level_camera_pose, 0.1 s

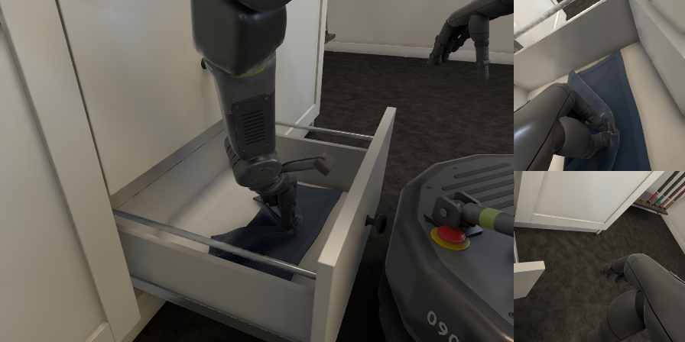R 377 179 695, 0 100 0, -34 0 94, 96, tips 15 -12 123, 21 106 124, 4 106 125, -13 107 122, -28 104 102. L 54 431 553, 14 99 -3, -23 0 -97, 0, tips 13 -38 125, 16 -53 126, 7 -45 63, -10 -43 56, -22 -42 51. Camera 568, -1 50 87, 100 2 0
R594545424500600500466500594096t500500500i500500500m500500500r500500500l500500500 L513608388514599497477500403000t500500500i500500500m500500500r500500500l500500500

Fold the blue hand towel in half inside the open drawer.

L513608388513599497477500403000t503492497i501507498m500501503r500500502l501501502
